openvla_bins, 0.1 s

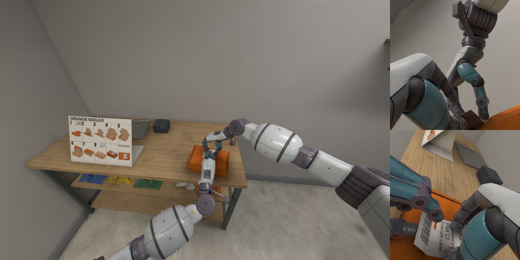R 101 132 820, -5 79 61, -88 -32 34, 32, tips 22 31 153, 30 84 154, 6 84 154. L 83 157 751, 10 -26 96, 4 96 26, 17, tips 22 -30 154, 23 -81 154, 8 -54 93. Base. Head 5 37. Camera 1534, 0 -80 -60

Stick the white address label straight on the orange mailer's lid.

128 128 128 128 128 128 68 127 129 129 128 128 128 128 128 128 128 128 128 128 128 128 31 128 128 128 128 128 128 128 128 128 128 128 128 128 128
